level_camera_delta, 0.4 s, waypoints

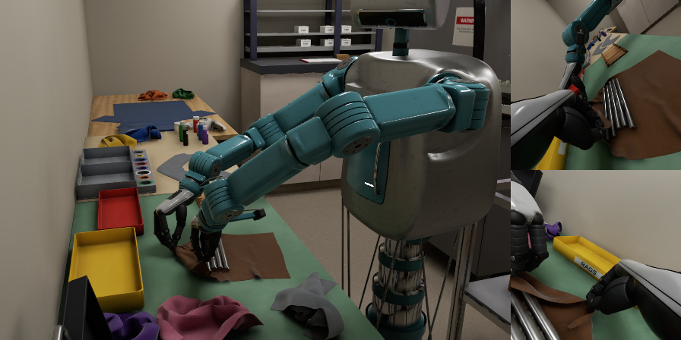R -210 557 1136, 4 93 -36, -88 -14 -46, 0, tips 14 44 124, 21 51 126, 4 49 125. L -114 539 1033, -6 99 10, 51 11 -85, 0, tips 16 -43 121, 20 -55 124, 4 -55 124. Base. Camera 589, 0 31 95, 100 0 0

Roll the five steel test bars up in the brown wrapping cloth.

R500500500500500500524t501483500i500514499m500516500 L499495487509500506501t501495499i500505499m500501500
